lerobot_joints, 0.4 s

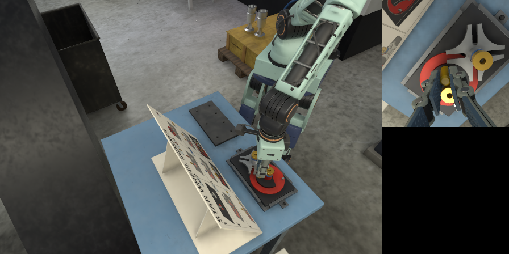R joints -44 43 -39 96 32 53 53, 531 144 963, 0 0 -100, -87 -49 0, 15. Torso joints 411. Base. Camera 961 246 1655, -49 -43 -76, -59 80 -7
{"j1.pos": -43.9, "j2.pos": 42.7, "j3.pos": -39.1, "j4.pos": 96.5, "j5.pos": 32.5, "j6.pos": 52.6, "j7.pos": 52.6, "grip.pos": 11, "t1.pos": 411.2, "forward.pos": 0.0, "left.pos": 0.0, "turn_left.pos": 0.0}

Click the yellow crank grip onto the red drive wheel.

{"j1.pos": -43.9, "j2.pos": 42.6, "j3.pos": -39.2, "j4.pos": 96.4, "j5.pos": 32.4, "j6.pos": 52.8, "j7.pos": 52.7, "grip.pos": 20, "t1.pos": 411.4, "forward.pos": 0.0, "left.pos": -0.1, "turn_left.pos": 0.0}
